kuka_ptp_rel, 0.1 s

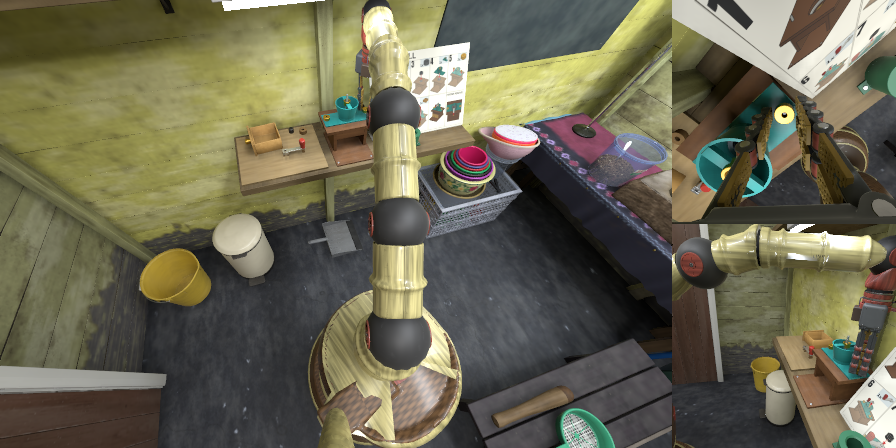R joints 34 53 2 34 0 89 -155, 705 -445 923, 1 0 -100, -86 -52 0, 30. Torso joints 6. Base. Camera 36 147 1485, 44 -30 -84, -56 -83 0

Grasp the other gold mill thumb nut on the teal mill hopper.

PTP_REL {A1 -0.01, A2 -0.20, A3 0.13, A4 0.21, A5 -0.04, A6 -0.18, A7 -1.66}
GRIP(16.7)
